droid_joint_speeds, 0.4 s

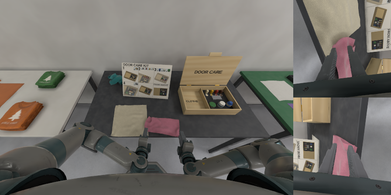R joints 29 46 -112 131 -41 -102 21, 364 -235 52, 84 -11 -53, -53 9 -84, 28. L joints 38 17 -115 123 -28 -106 11, 384 4 57, 82 -11 -56, 56 -7 83, 29. Torso joints 853. Base. Head 0 52. Camera 128 -1 771, 62 0 -79, 0 -100 0

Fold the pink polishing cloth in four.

[0.03, 0.02, 0.07, 0.15, 0.05, -0.06, 0.02, 0.78, -0.18, 0.19, 0.41, 0.30, 0.04, 0.04, -0.28, 0.78, -0.001, 0.000, 0.000, 0.000, 0.00, 0.00]
